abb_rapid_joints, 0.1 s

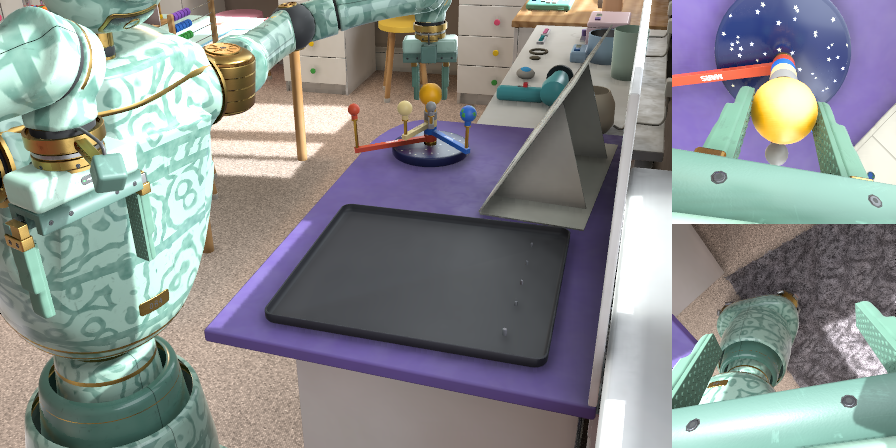R joints 141 59 -96 114 -108 129 -168, 451 -238 295, 0 0 -100, 0 -100 0, 110. L joints 99 114 -76 70 130 -120 113, 219 787 138, 2 0 -100, 90 44 1, 48. Torso joints 205. Base. Camera 1030 -595 671, -55 69 -47, 80 60 -5
T_ROB_R: MoveAbsJ [141.1,58.6,-96.4,114.0,-108.5,129.2,-168.4], vmax, fine, tool0;
T_ROB_R: g_MoveTo 110.0;
T_ROB_L: MoveAbsJ [98.9,113.7,-75.7,69.9,130.1,-119.7,113.0], vmax, fine, tool0;
T_ROB_L: g_MoveTo 47.6;
Set_torso [205.2];
Set_base [0.0,0.0,0.0];

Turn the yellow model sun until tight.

T_ROB_R: MoveAbsJ [141.1,58.6,-96.3,114.1,-108.4,129.2,-168.4], vmax, fine, tool0;
T_ROB_L: MoveAbsJ [99.5,113.5,-75.8,69.4,130.4,-120.8,107.0], vmax, fine, tool0;
T_ROB_L: g_MoveTo 42.4;
Set_base [-0.1,0.0,0.0];
